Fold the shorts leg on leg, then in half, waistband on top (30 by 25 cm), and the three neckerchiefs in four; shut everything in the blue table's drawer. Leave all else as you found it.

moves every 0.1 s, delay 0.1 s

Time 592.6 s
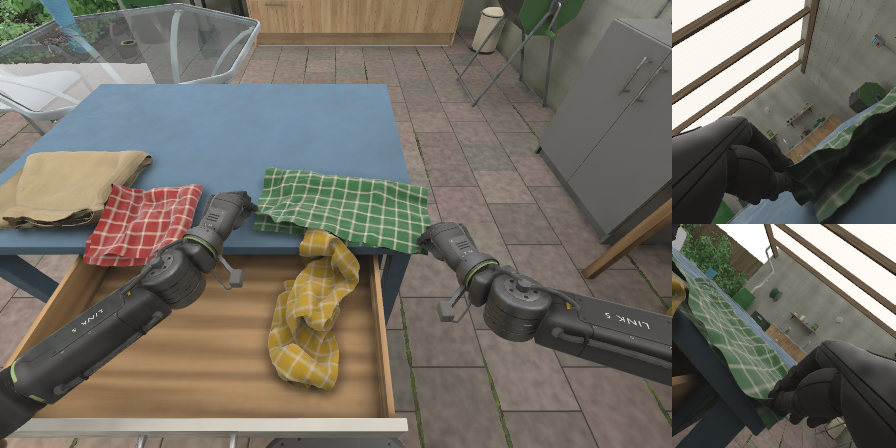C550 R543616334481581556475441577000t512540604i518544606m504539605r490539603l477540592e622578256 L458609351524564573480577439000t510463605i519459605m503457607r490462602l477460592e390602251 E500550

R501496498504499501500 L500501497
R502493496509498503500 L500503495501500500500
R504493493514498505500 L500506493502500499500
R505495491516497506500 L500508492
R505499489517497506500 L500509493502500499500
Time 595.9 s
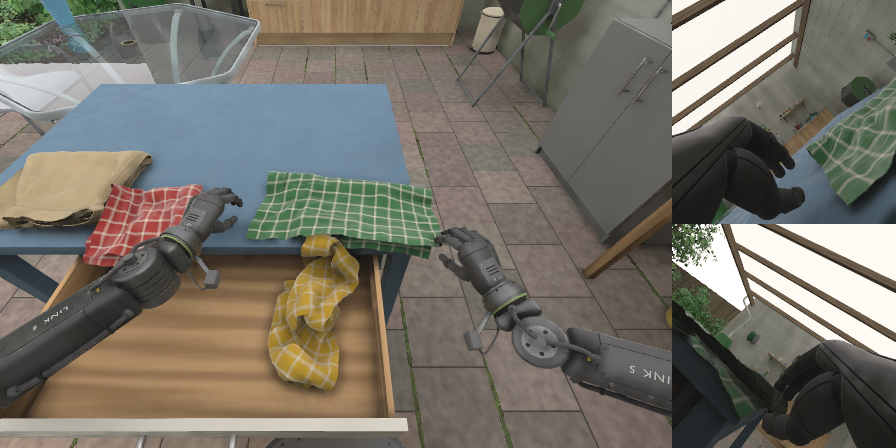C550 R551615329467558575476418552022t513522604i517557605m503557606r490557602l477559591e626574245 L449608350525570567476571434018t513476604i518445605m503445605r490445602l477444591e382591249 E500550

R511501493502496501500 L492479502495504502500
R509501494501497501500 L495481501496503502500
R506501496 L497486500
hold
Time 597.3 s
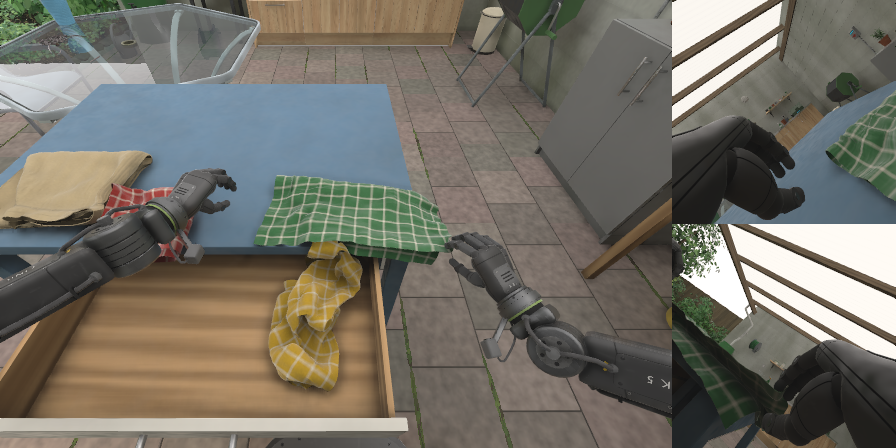C550 R555615327463556574475417550022t513522604i517557605m503557606r490557602l477559591e627571243 L449601354524577558471563428018t513476604i518445605m503445605r490445602l477444591e379580259 E500550

L518495522490500504500
L520496523489500504500e516495539
L521496523489501505500
L521496522489501505500
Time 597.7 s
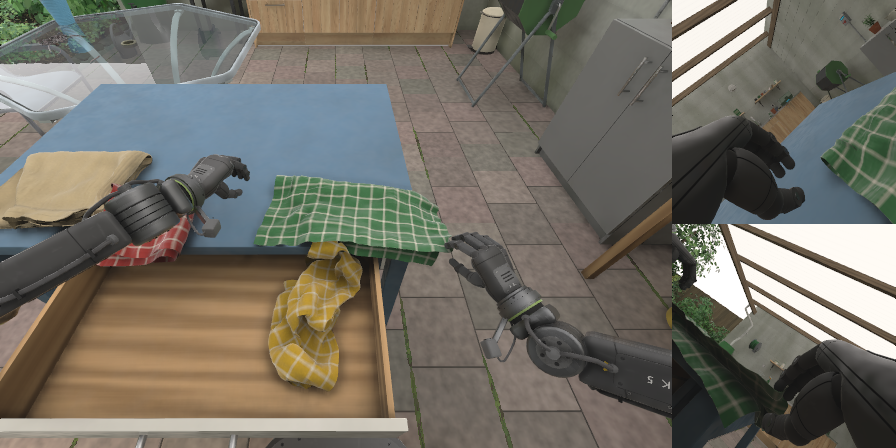C550 R555615327463556574475417550022t513522604i517557605m503557606r490557602l477559591e627571243 L454600360521584551469555422018t513476604i518445605m503445605r490445602l477444591e383580268 E500550

L521497522488500505500
L523500522487500505500
L525504522487500505500
L525509520486500506500
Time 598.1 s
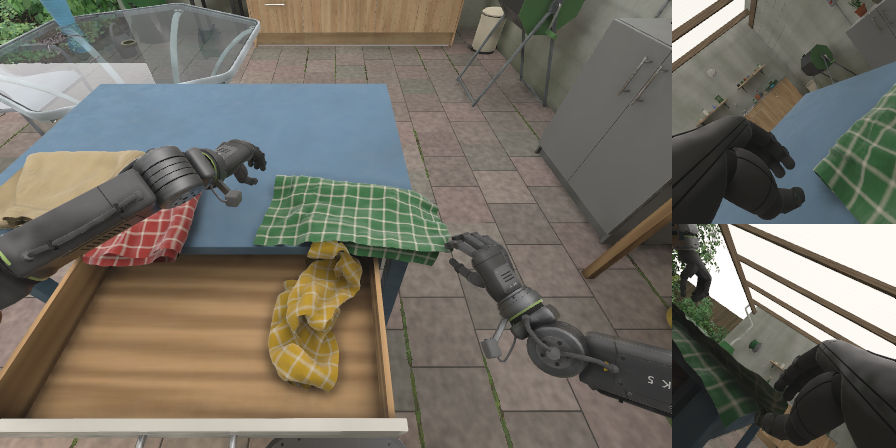C550 R555615327463556574475417550022t513522604i517557605m503557606r490557602l477559591e627571243 L462600368516592536466540415018t513476604i518445605m503445605r490445602l477444591e393578284 E500550

L523513518487500506500
L519516515487500506500
L514518512488500505500
L508521508491500504500
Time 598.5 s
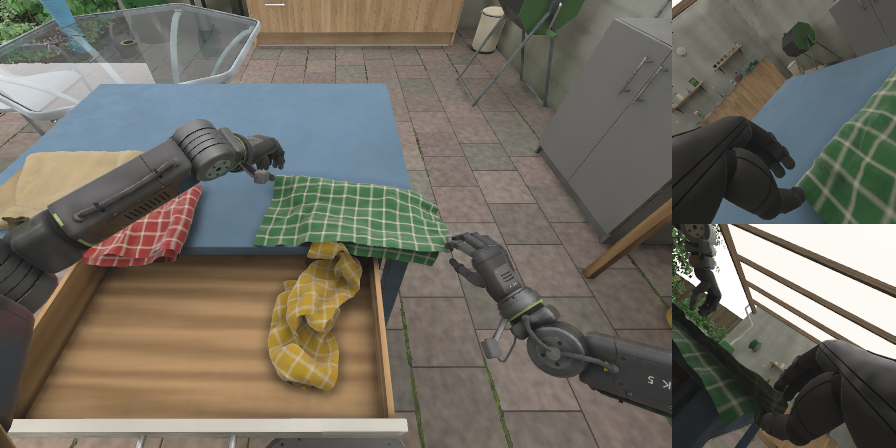C550 R555615327463556574475417550022t513522604i517557605m503557606r490557602l477559591e626571243 L469605374509597522463524410018t513476604i518445605m503445605r490445602l477444591e403577293 E500550

L504523505494500503500
L501524502496500502500
L499523500497500501500
L499517499
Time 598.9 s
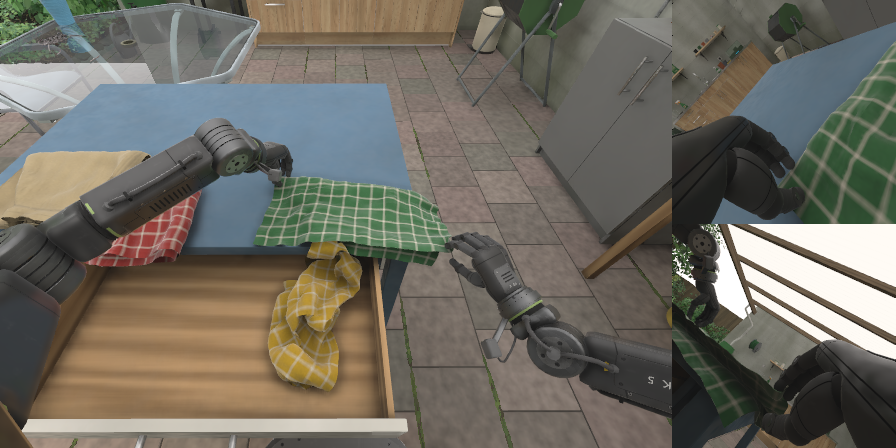C550 R555615327463556574475417550022t513522604i517557605m503557606r490557602l477559591e627571243 L471612376506599514462515409018t513476604i518445605m503445605r490445602l477444591e406579295 E500550

L499509499
hold
hold
hold
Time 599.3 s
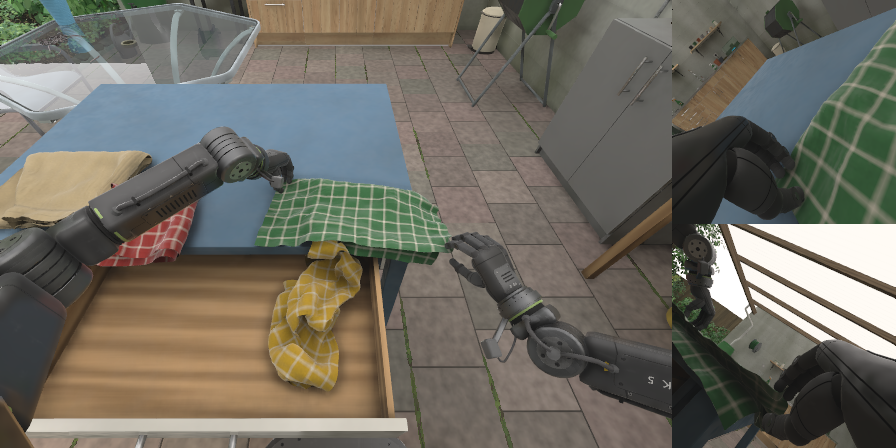C550 R555615327463556574475417550022t513522604i517557605m503557606r490557602l477559591e626571243 L471615376505599513462514408018t512475604i518445605m503445605r490445602l477444591e407580295 E500550

hold
R498499500 L498501501
R496499501500501500500 L496501502
R494499501 L493501504t501501501
R493499502500502500500 L491501505t500501501
R491499502500502500500 L490501505
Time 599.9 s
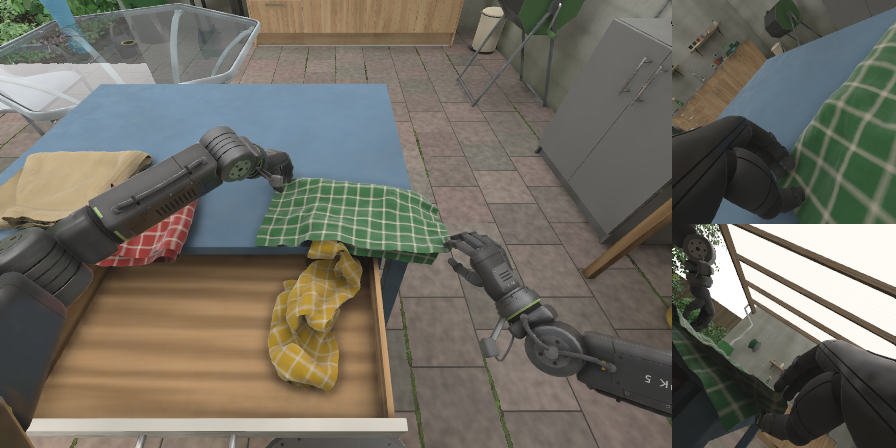C550 R554615327464556575476417550022t513522604i517557605m503557606r490557602l477559591e626572244 L470615377506599513462514408017t514475604i518445605m503445605r490445602l477444591e406579295 E500550

R490499503500503499500 L489501505
R490499503499503499500 L489501506t498502500
R490499503 L489501506t498503500
R491499502499502500500 L489501506t497503500
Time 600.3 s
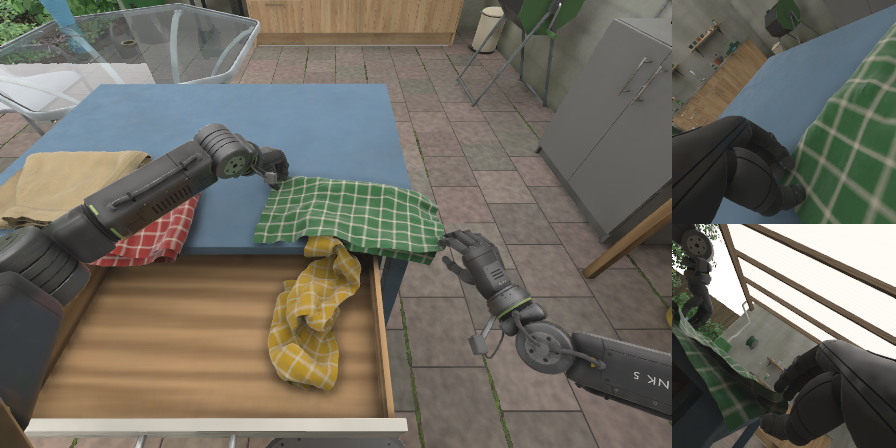C550 R551615329467556575477417551022t513522604i517557605m503557606r490557602l477559591e625575245 L467615379506599512462514408017t514475605i518445605m503445605r490445602l477444591e406579295 E500550

R491499502500502500500 L490501505
R492499502500502500500 L491501505
R493499501500502500500 L492501504
Lt497503500
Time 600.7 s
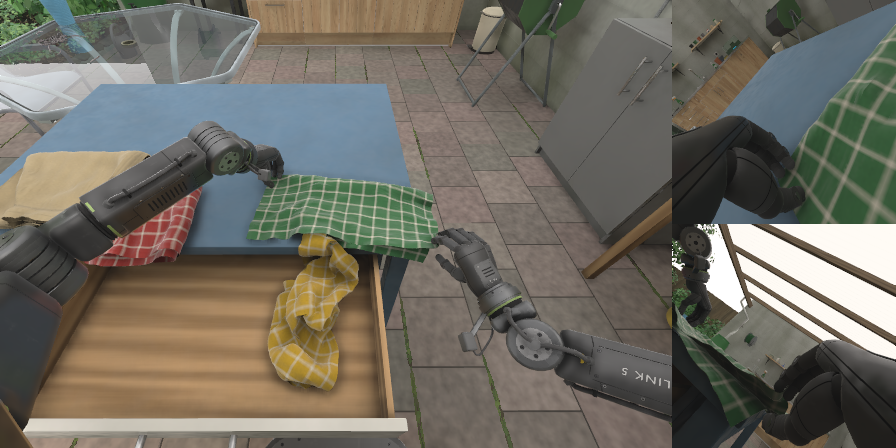C550 R548615330468557576478418552022t513522604i517557605m503557606r490557602l477559591e624578246 L464615381506599513462514408018t513476604i518445605m503445605r490445602l477444591e406579295 E500550

hold
R499500500
Lt498502501
Lt500498500i500501500m500501500r500505500l500504500
Lt501493498i500503499m500502499l500505500
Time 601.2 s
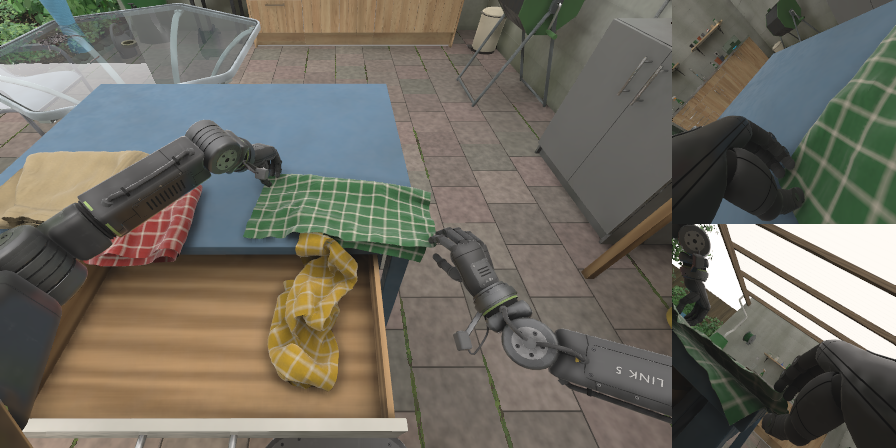C550 R547615330469557576479418553022t513522604i517557605m503557606r490557602l477559591e624579247 L463615381506599513462514408018t512476604i518445605m503445605r490445602l477444591e406578295 E500550

Lt501490497i500505499m500503499r500505500
Lt501493498i500503499
Lt500498500m500501500l500501500
Lt500502501i500499500r500501500l500501500
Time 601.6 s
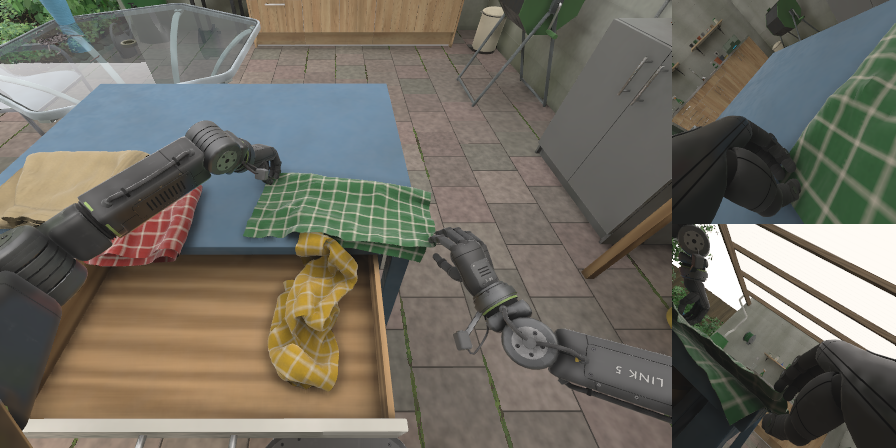C550 R548615330469557576479418553022t513522604i517557605m503557606r490557602l477559591e624579246 L463616381506599513462514408006t513468602i518450604m503448604r490450602l477449591e406579295 E500550

Lt500503502i500499501r500501500l500501500
Lt500503501i500499501l500501500
R499500500 Lm500500501r500501500l500501500
Lr500502500l500502500
Lt499502501
Lt499502501
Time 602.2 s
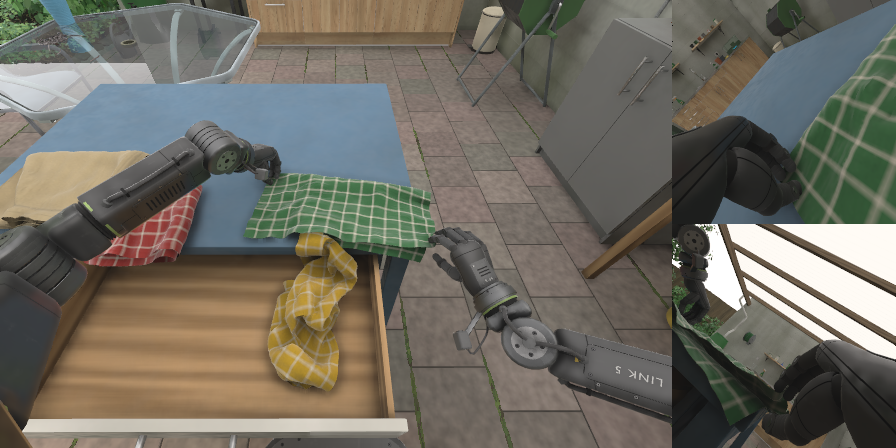C550 R547615330469557576479418553022t513522604i517557605m503557606r490557602l477559591e624579246 L463616381506599513462514408009t513470603i518448605m503448605r490453602l477451591e406579295 E500550

R500500499501500500500t500495500i500506500m500506500r500506500l500506500
R500501498502501500500t500489500i500511500m500511500r500511500l500510500
R500503498504501501500t500487500i500512500m500513500r500511500l500511500 Lm500501500l500501500
R499505498505501502500i500508500r500508500
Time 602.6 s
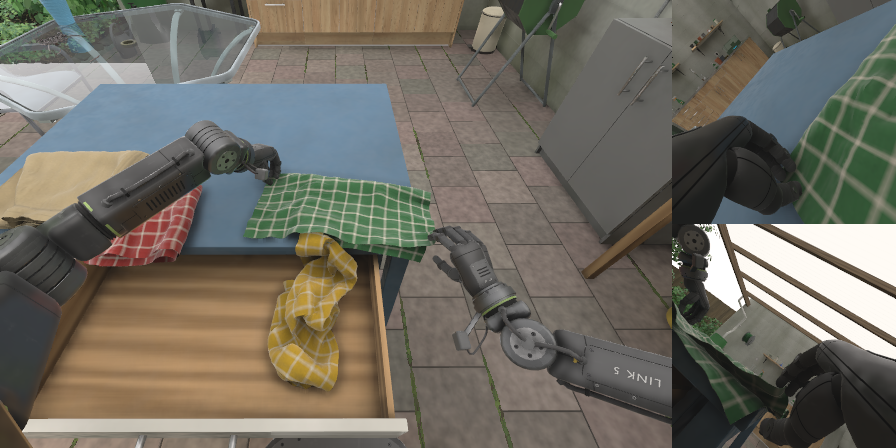C550 R547615330469555577479417551041t513513605i518567605m503567606r490567603l477568592e623580246 L463616381506599513462514408009t513470604i518448605m503449605r490453602l477452591e405579295 E500550

R499507498507502503500
R498507498507502503500l500502500e494513503 Lr500501500
R498508499508502503500e493514504
R498508499508502503500
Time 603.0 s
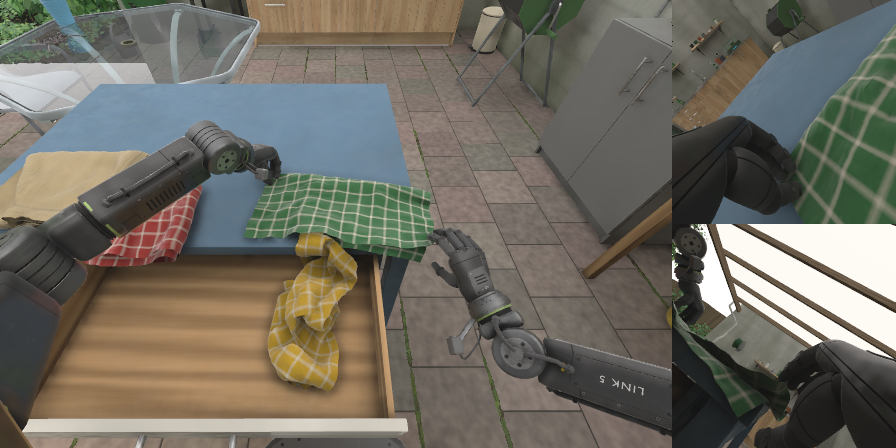C550 R547618330469548582483412545050t513508604i518570605m503571606r490570603l477572591e622584247 L463616381506599513462514408009t513470604i518448605m503449605r490454602l477452591e406579295 E500550

R497509499508503503500
R497508499507503502500
R497508500506503502500
R497506500505502501500
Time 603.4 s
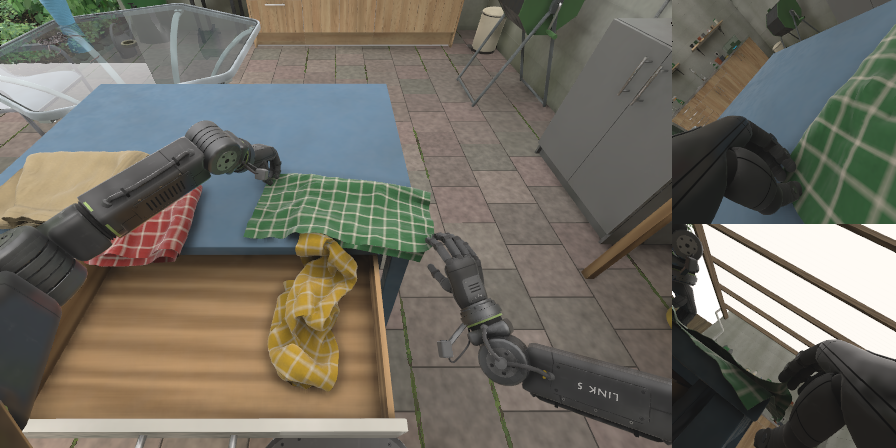C550 R546620330470540587487408538050t513508604i518570605m503571606r490570603l477572591e619589248 L463616381506599513462514408009t513470604i518448605m503449605r490454602l477452591e406579295 E500550

R498505500
hold
hold
hold
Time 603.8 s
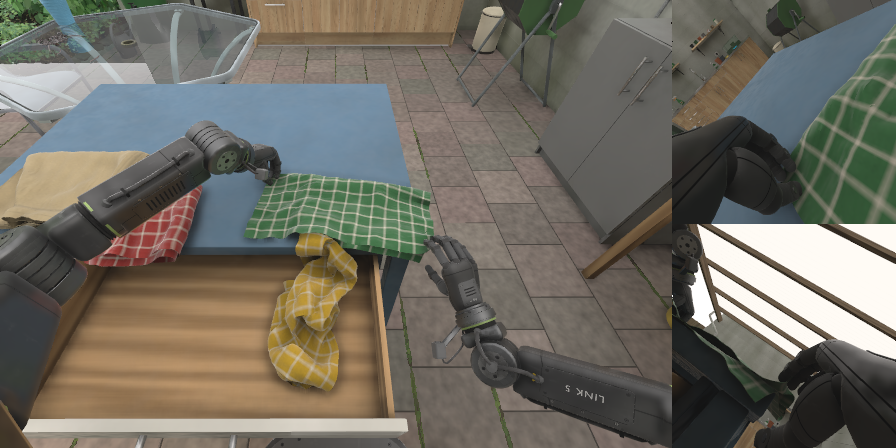C550 R546622330471537588488407535050t513508604i518570605m503571606r490570603l477572591e618591248 L463616381506599513462514408009t513470604i518448605m503449605r490454602l477452591e406579295 E500550

R499499499500500501500
hold
hold
R498500502
R496500504
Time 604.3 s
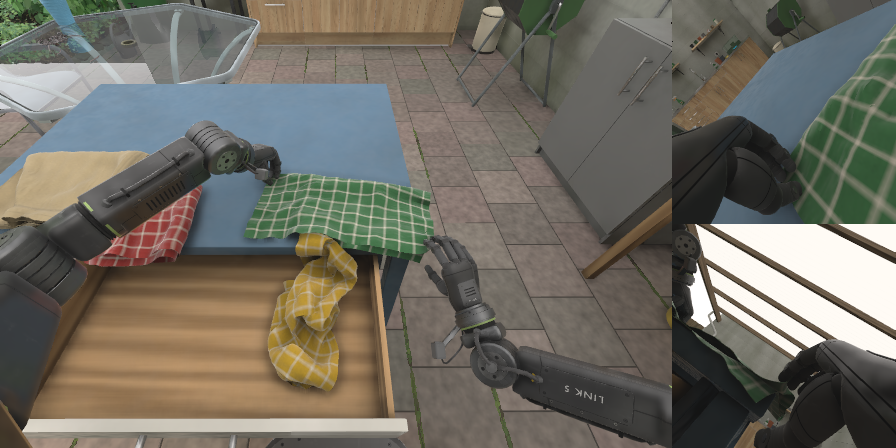C550 R546622330471537588488407535050t513508604i518570605m503571606r490570603l477572591e617592248 L463616381506599513462514408009t513470604i518448605m503449605r490454602l477452591e406579295 E500550

R494500505
R492500505
R491500504
R490499503
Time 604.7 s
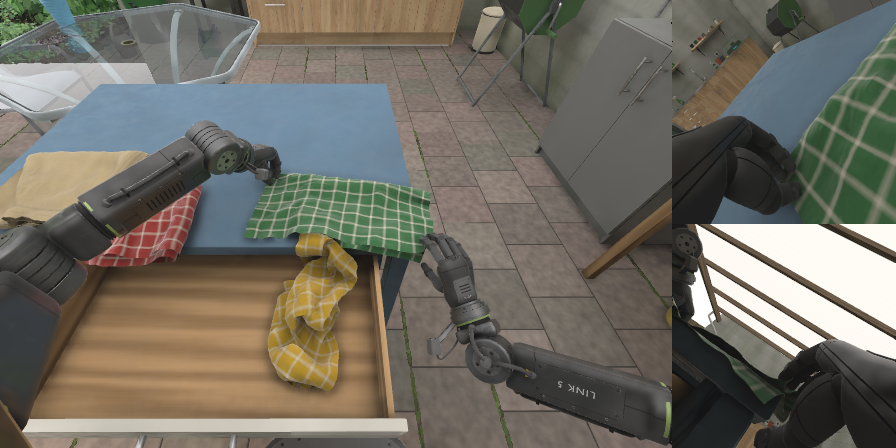C550 R544622332471537588488407535050t513508604i518570605m503571606r490570603l477572591e616594249 L463616381506599513462514408009t513470604i518448605m503449605r490454602l477452591e406579295 E500550

R490499502
R491499501
R494499500
hold
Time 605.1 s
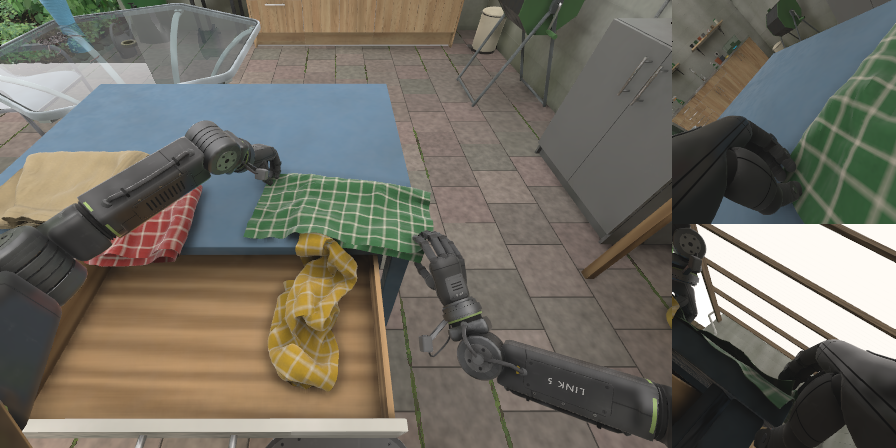C550 R541622333471537588488407535050t513508604i518570605m503571606r490571603l477572591e614595250 L463616381506599513462514408009t513470604i518448605m503449605r490454602l477452591e406579295 E500550

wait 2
R499498499502501500500t500506500i500494500m500494500r500495500l500494500
R498498499503501500500t500512500i500489500m500489500r500489500l500488500
R498497498503502501500t500512500i500488500m500488500r500488500l500488500
R498497498503502501500t500502500i500499500m500499500r500494499l500495500
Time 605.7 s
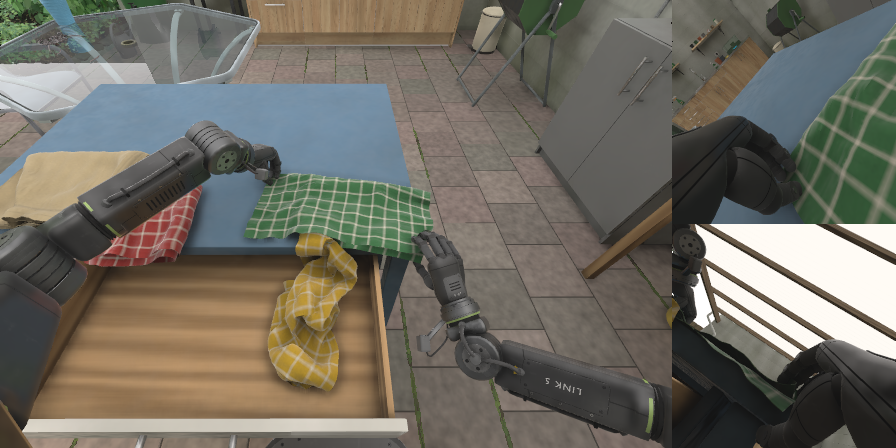C550 R540621333471535589489407534034t513516605i518562605m503563606r490563603l477563592e614596250 L463616381506599513462514408009t513470604i518448605m503449605r490454602l477452591e406579295 E500550

R499496497503502501500t501507499i500497499m500498499r500495499l500496500
R499496498504502501500t500503500i500497500m500496499r500498500l500499500
R499496498t500503500
R499496498503502501500t500503500i500498500m500498500r500497500l500497500
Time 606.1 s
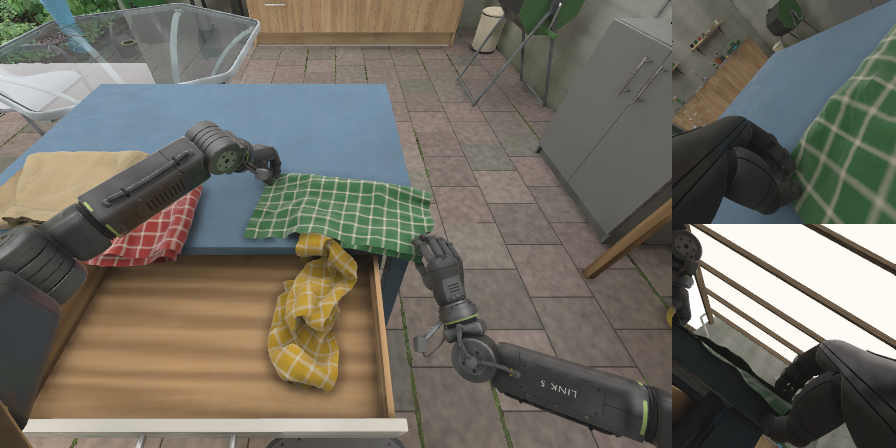C550 R540620332473532591491405531024t513521604i518558605m503559605r490557602l477559592e613598250 L463616381506599513462514408009t513470604i518448605m503449605r490454602l477452591e406579295 E500550

R499495497503502501500t501510498i500495499m500497500r500495500l500495500
R499495497503502501500t501514496i500493498m500496499
R500495497503502500500t501510497r500497500l500497500
R500495497502502500500t500502500i500498500r500497500l500497500
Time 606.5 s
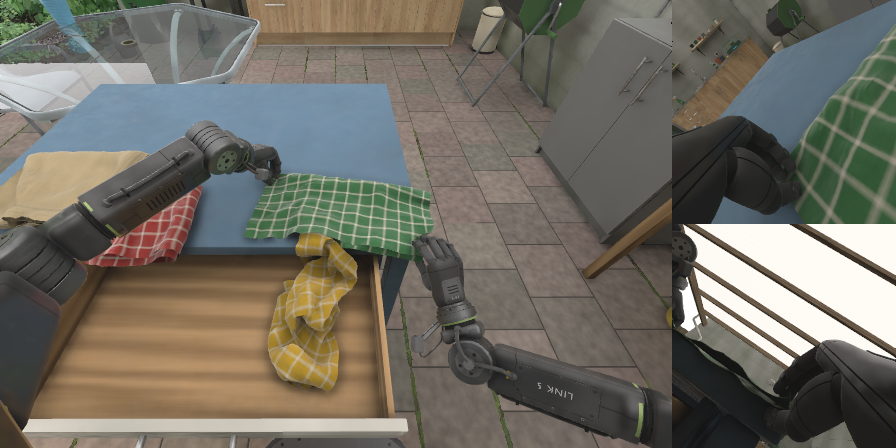C550 R540619332475529592492404528008t514532602i517552604m503555604r490553602l476554592e612598250 L463616381506599513462514408009t513470604i518448605m503449605r490454602l477452591e406579295 E500550

Rt499497502i500501501
R499498498501501500500t499495502m500499501r500498500
Rr500498500l501498500
Rr500498500
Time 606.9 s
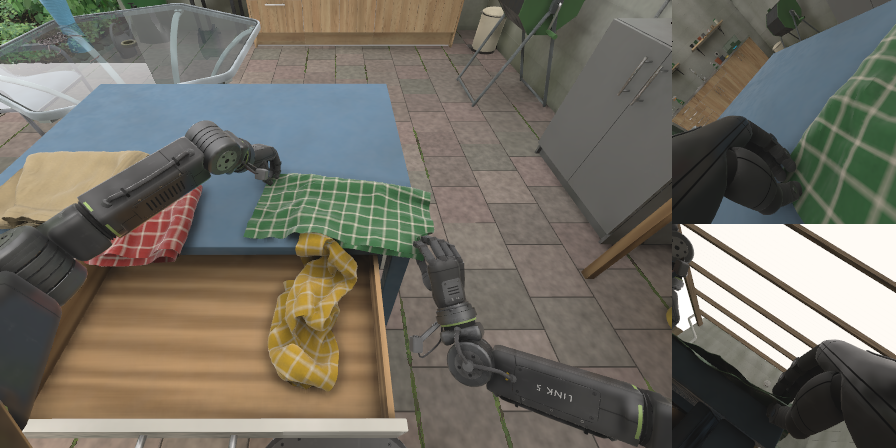C550 R540618331476527593493404526010t513530603i518552605m503554605r490550602l476552592e612599249 L463616381506599513462514408009t513470604i518448605m503449605r490454602l477452591e406579295 E500550

Rt500498500m500499500l500498500
Rt500498501
R500499499t500502500i500498500m500499500
Rt501508498i500496499m500498499
R500499499499500500500t501513496i500493499m500496499r500499500
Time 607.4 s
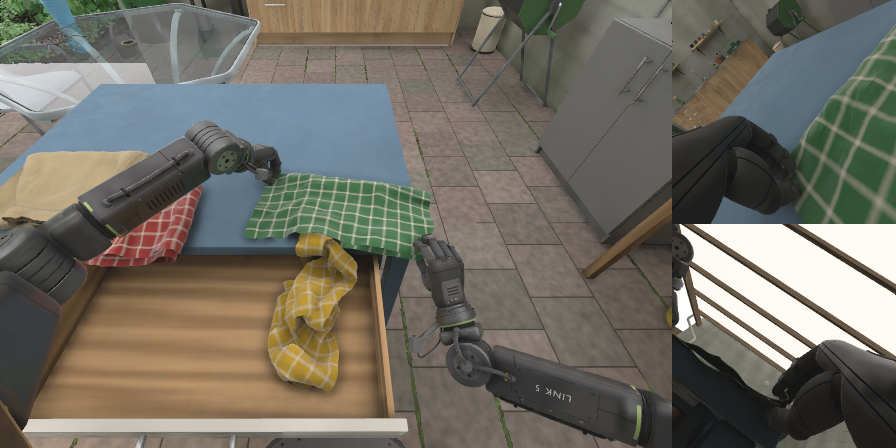C550 R540618331476527593493404526007t513531603i518550604m503552605r490548602l476549592e612599249 L463616381506599513462514408009t513470604i518448605m503449605r490454602l477452591e406579295 E500550

R500498498i500494498l500499500
Rr500498500
R500498498499500500500t500507497i500495498m500497499r500498500l500498500
R500498498498500500500
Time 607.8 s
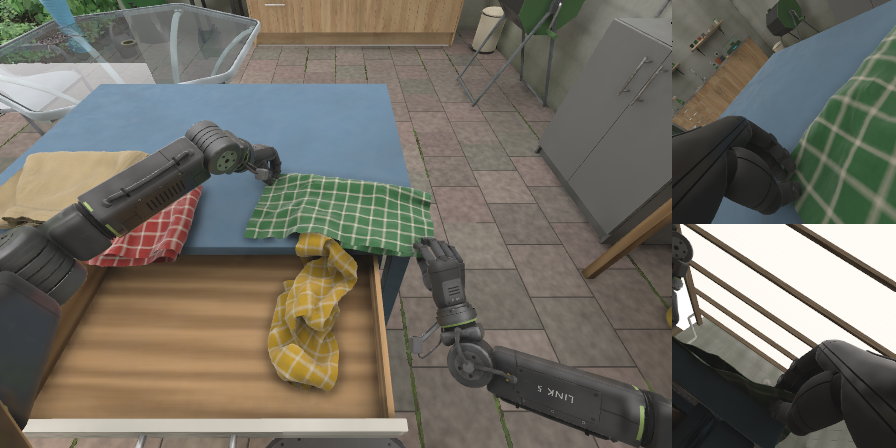C550 R540617331476528593493404527000t514536602i518548604m503550604r490546602l476548592e612598249 L463616381506599513462514408009t513470604i518448605m503449605r490454602l477452591e406579295 E500550

Ri499495499
R501498498499500499500
R501498499499500499500m501497499r500499500
R500498499i500494498l501499500
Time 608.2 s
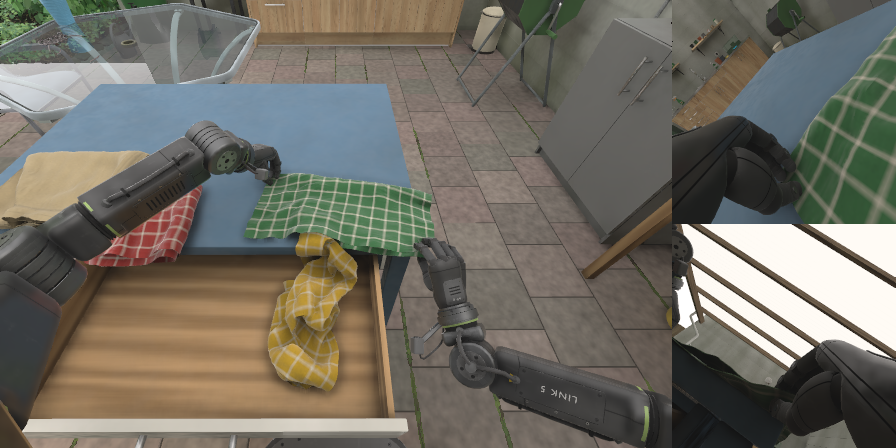C550 R540617330477530592492405529000t513536602i517548605m503549604r490545602l476547592e613598249 L463616381506599513462514408009t513470604i518448605m503449605r490454602l477452591e406579295 E500550

hold
Rt501508497m500497499
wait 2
L500487498t500504500i500499500m500498500r500498500l500498501
L500475497t500510501i500492501m500492501r499490501l499490502e496486503
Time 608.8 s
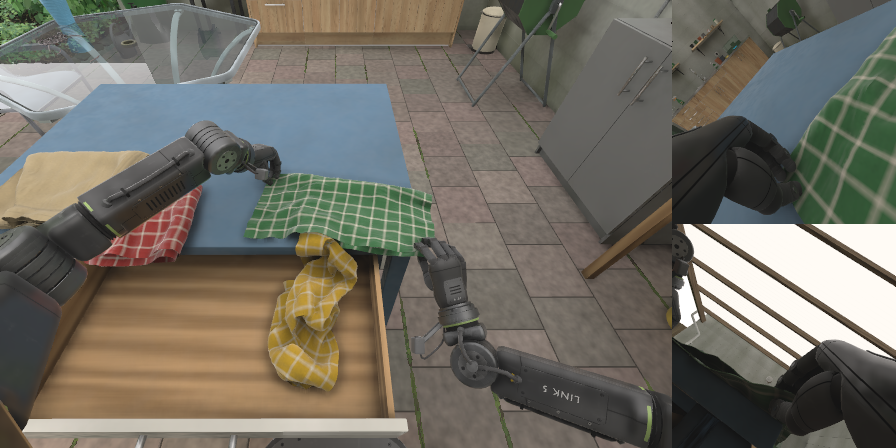C550 R540617330477530592492405529000t514536602i518548605m503549605r490545602l477546592e613597249 L463616381506599513462514408009t513470604i518448605m503449605r490454602l477452591e405578295 E500550

L503467495500504502500t500516501i500486501m500485501r500481500l499484501e497482505
L506467494500509505500t500515500i500485500m500485500r500485500l500481499
L512469493500514508500r501490499
L518471493500517509500t500505500r500493499l501493499
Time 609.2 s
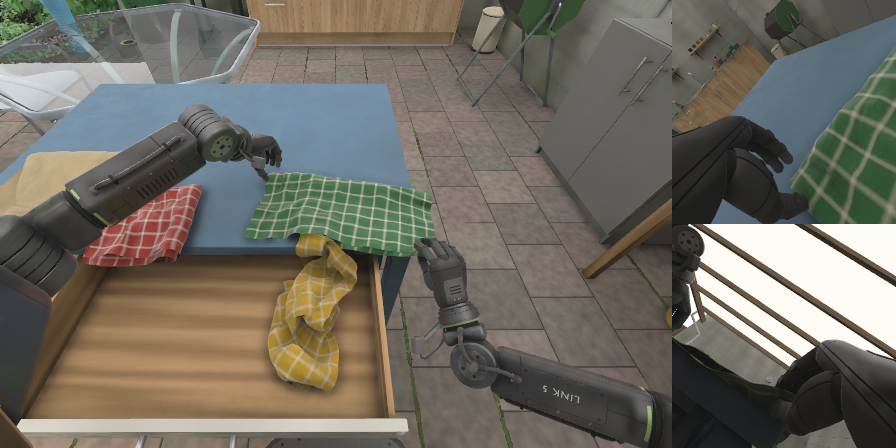C550 R540617330477530592492405529000t514536602i518548605m503549605r490545602l477546592e613597249 L464606380503599513457513411040t513487605i518434606m503434606r489437603l476434592e405572297 E500550

L524475493500518510500
L530478492500518510500
L534482493501517510500
L537486493501516509500
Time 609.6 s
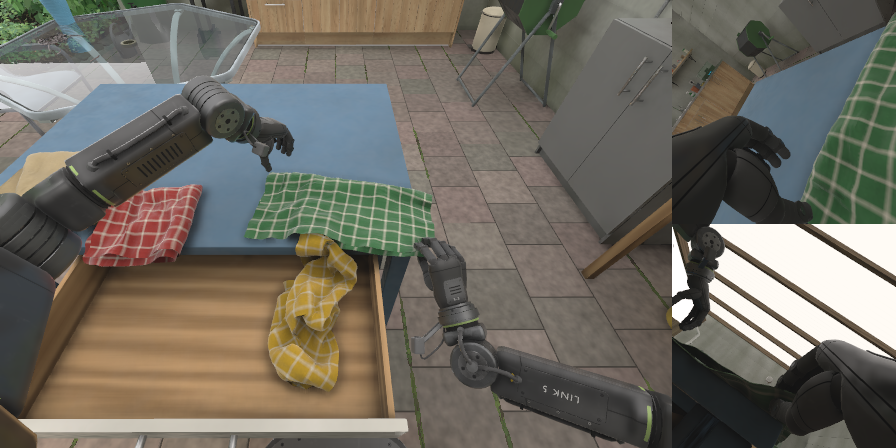C550 R540617330477530592492405529000t514536602i518548605m503549605r490545602l477546592e613597249 L472598378494599513439507421046t513490605i518431605m503432605r489431602l477429592e410568301 E500550

L535492494500514508500
L531495495500512506500
L521497496
hold
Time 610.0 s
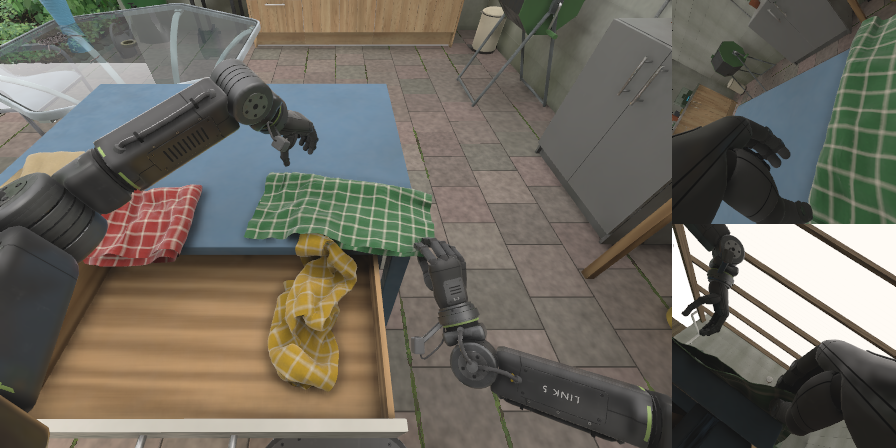C550 R540617330477530592492405529000t514536602i518548605m503549605r490545602l477546592e613597249 L483595376488598515427501432046t513490605i518431605m503432605r489431602l477429592e417566305 E500550

L503499498500501501500
hold
hold
hold
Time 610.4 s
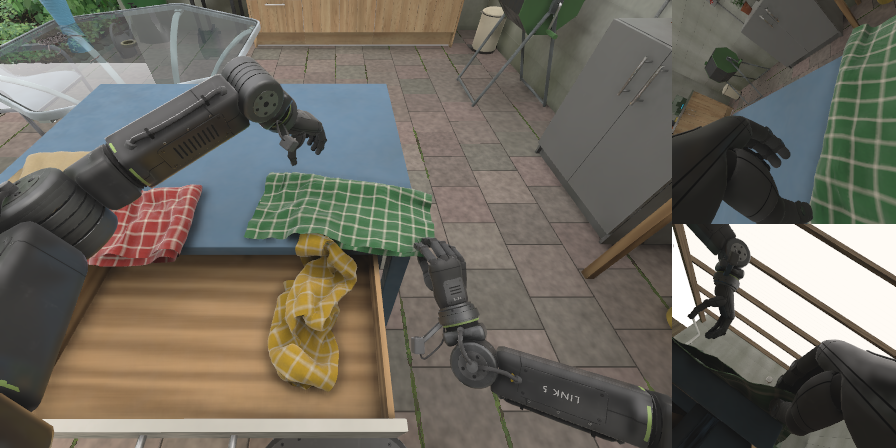C550 R540617330477530592492405529000t514536602i518548605m503549605r490545602l477546592e613597249 L485595376487598515425500433046t513490605i518431605m503432605r489431602l477429592e418565305 E500550

R499499499 B500499500
R496499499 B500497500
R493499499 B500494500
R489500499 B500490500
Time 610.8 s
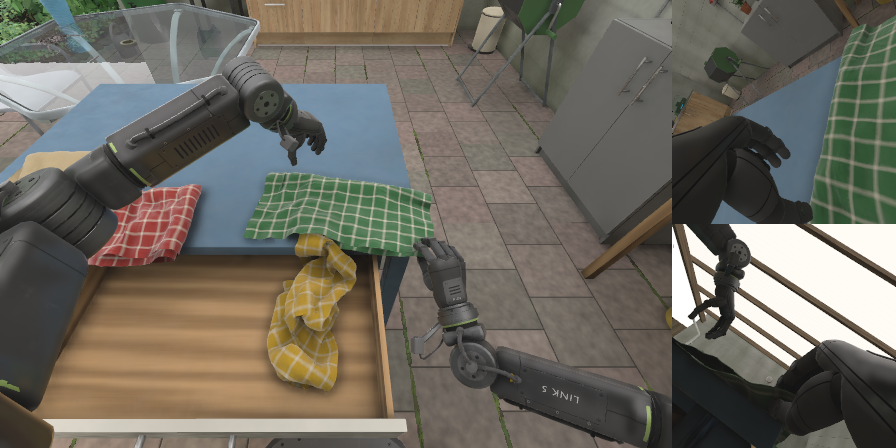C550 R539617330477530592492405529000t514536602i518548605m503549605r490545602l477546592e613598249 L485595376487598515425500433046t513490605i518431605m503432605r489431602l477429592e418565305 E500550

R487500499 B500488500
R485500499 B500486500
R483499499 B500486500
R482499499 B500486500
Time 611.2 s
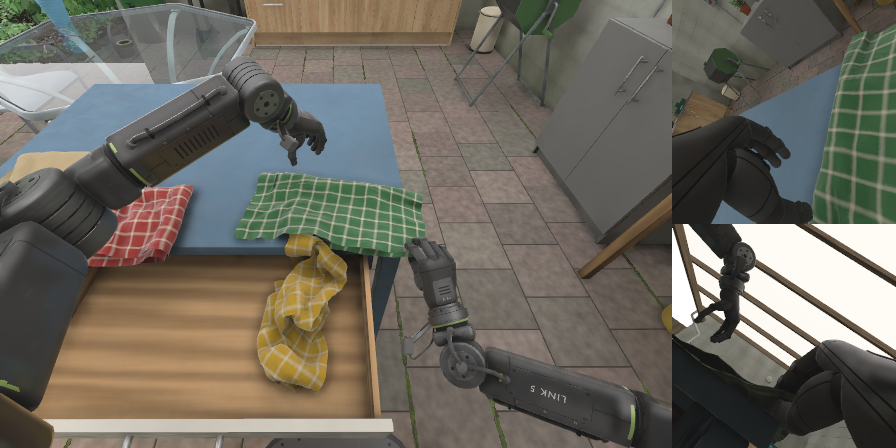C550 R534617330477530592492405529000t514536602i518548605m503549605r490545602l477546592e610601250 L485595376487598515425500433046t513490605i518431605m503432605r489431602l477429592e418565305 E500550

R483499499 B500487500
R485499499 B500489500
R488499499 B500492500
R491499499 B500495500
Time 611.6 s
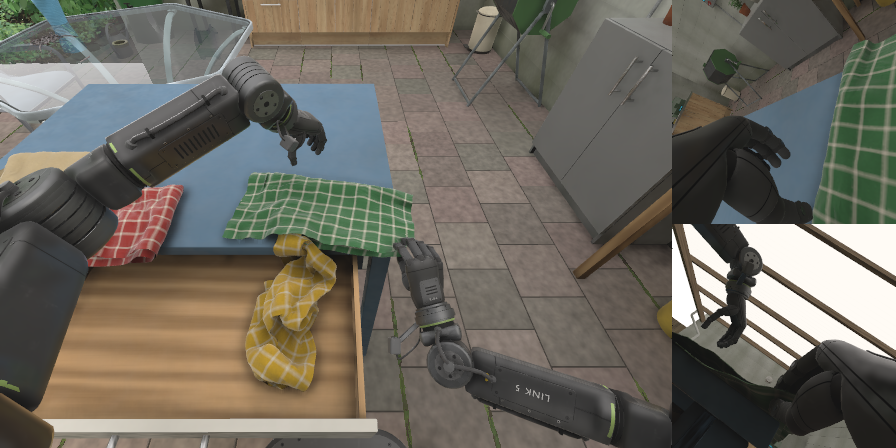C550 R530617330477530592492405529000t514536602i518548605m503549605r490545602l477546592e607604251 L485595376487598515425500433046t513490605i518431605m503432605r489431602l477429592e417565305 E500550

hold
hold
hold
hold
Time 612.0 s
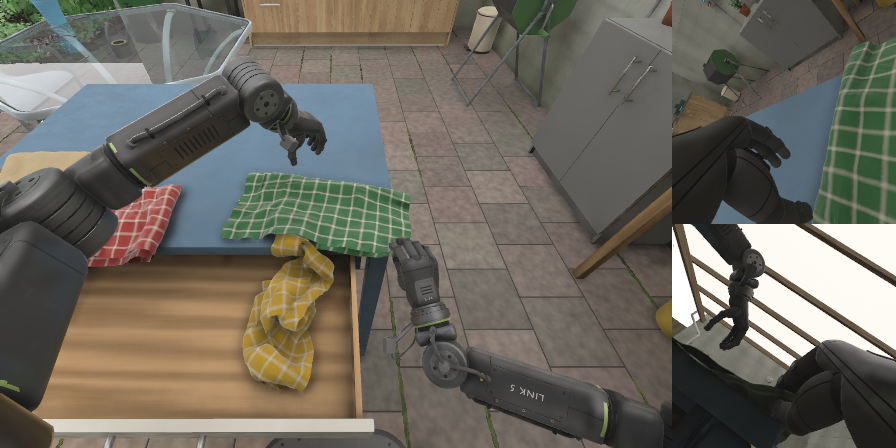C550 R528617330477530592492405529000t514536602i518548605m503549605r490545602l477546592e606605251 L485595376487598515425500433046t513490605i518431605m503432605r489431602l477429592e418565305 E500550

hold
L506499498500502501500
L513499497500505503500
L521500495500508504500
L525500494500510505500
